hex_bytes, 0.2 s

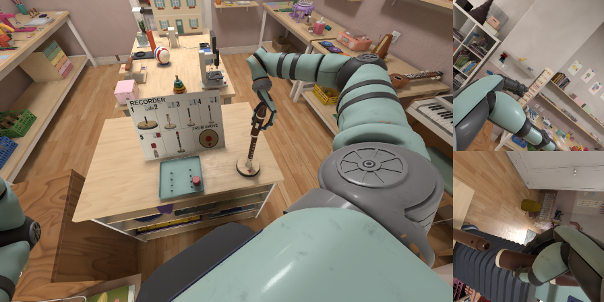R 116 410 423, -46 73 -51, 81 10 -58, 22, tips 14 21 105, 18 57 105, 3 56 106. L -496 34 216, -60 -1 80, 80 6 60, 81, tips 13 10 103, 18 -89 104, 3 -89 105. Base. Head -33 52. Camera 1498, 1 80 60, 100 -1 0

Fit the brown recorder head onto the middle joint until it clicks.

8BC7E981C72D86F851E788008008008008008008008008007FD7FD806800800800000800800800800800800800800800800800800800800
